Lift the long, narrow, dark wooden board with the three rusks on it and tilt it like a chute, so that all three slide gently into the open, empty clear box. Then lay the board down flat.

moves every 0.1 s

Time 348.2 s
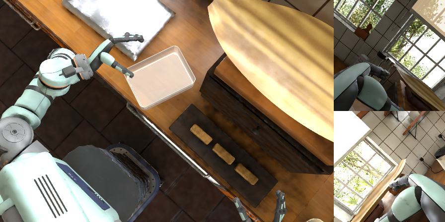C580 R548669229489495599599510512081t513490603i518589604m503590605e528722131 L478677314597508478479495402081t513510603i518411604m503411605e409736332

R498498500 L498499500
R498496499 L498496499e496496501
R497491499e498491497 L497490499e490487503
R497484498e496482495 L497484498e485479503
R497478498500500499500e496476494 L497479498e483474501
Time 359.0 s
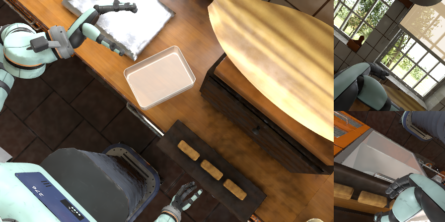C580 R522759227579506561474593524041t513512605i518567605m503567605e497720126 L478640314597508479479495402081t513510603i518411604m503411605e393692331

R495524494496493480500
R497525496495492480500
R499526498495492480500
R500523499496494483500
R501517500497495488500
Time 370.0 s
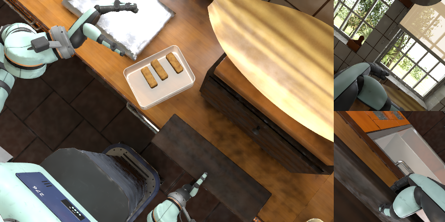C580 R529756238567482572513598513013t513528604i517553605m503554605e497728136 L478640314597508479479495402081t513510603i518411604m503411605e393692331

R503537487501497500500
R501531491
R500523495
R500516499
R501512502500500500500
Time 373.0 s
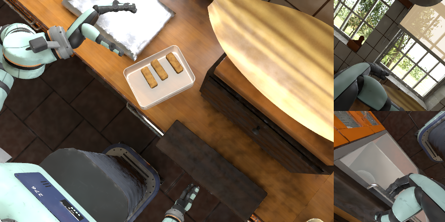C580 R522773226560505580480598509041t513513605i518567605m503566605e501718127 L477640314597508479479495402081t513510603i518411604m503411605e393692331

R499487496496492526500
R505486501495491525500
R512487509496493521500
R517489515497495516500
R518492516499497509500
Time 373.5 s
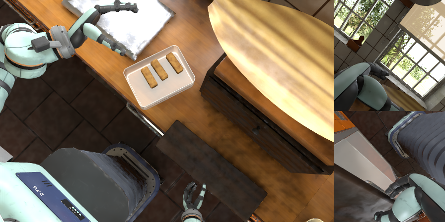C580 R527768230544530585444583499040t513513605i518566605m503566605e527694134 L478640314597508479479495402081t513510603i518411604m503411605e393692331

R516495515
R514497516m500499500
R514498518
R515499518i500499500m500498500
R515499517
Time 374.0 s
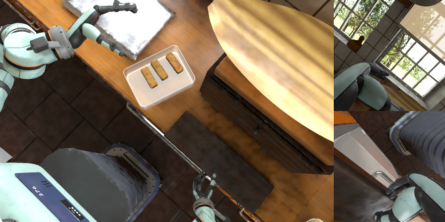C580 R535768239543531585443582499040t513513605i518566605m503566605e534692144 L478640314597508479479495402081t513510603i518411604m503411605e393692331

R511498513
R506497508499500501500t500497500i500502500m500502500
R497492496498500504500t500492500i500509500m500509500
R489485485498501508500t500486500i500517500m501517500
R486477478497500513500t500483500i500518500m500518500
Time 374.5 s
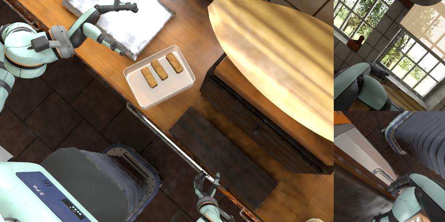C580 R534764237540537584436577497062t513504605i518578606m504577606e537686146 L478640314597508479479495402081t513510603i518411604m503411605e393692331

R486472474495500517500t500483498i500515498m500516499e509443503
R491473478495500516500m500509500e507444509 Le500502500
R498479486496501512500e503460506 Le500501500
R501482491497502509500e497478495
R498482492498500509500
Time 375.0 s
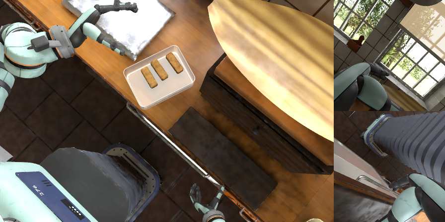C580 R532753228531551580420559494081t513490603i518586605m504589606e538663146 L478640315597508479479495402081t513510603i518411604m503411605e393692331

R497482491498500509500
R499481490498500509500
R500481491498500509500
R500488495499500506500
R500495499
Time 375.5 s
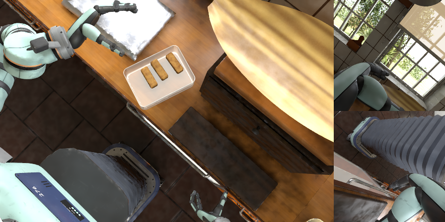C580 R532745224524557579412547492081t513489603i518586605m504589606e534658140 L478640314597508479479495402081t513510603i518411604m503411605e393692331

hold
hold
hold
hold
R498498500
R497498501
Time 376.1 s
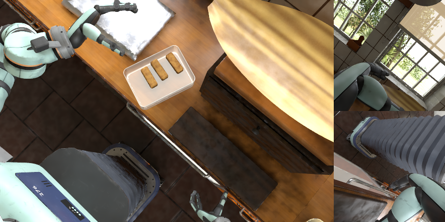C580 R532745224524557579412547492081t513489603i518586605m504589606e534658140 L478640314597508479479495402081t513510603i518411604m503411605e393692331

hold
hold
hold
hold
hold
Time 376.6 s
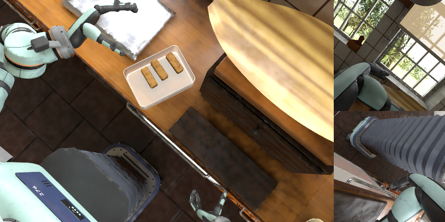C580 R532745224523557579412547492081t513489603i518586605m504589606e534658140 L478640314597508479479495402081t513510603i518411604m503411605e393692331

hold
hold
hold
hold
hold
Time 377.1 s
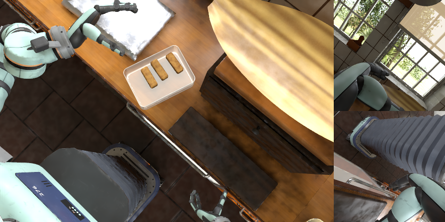C580 R532745224524557579412547492081t513489603i518586605m504589606e534658140 L478640314597508479479495402081t513510603i518411604m503411605e393692331

done
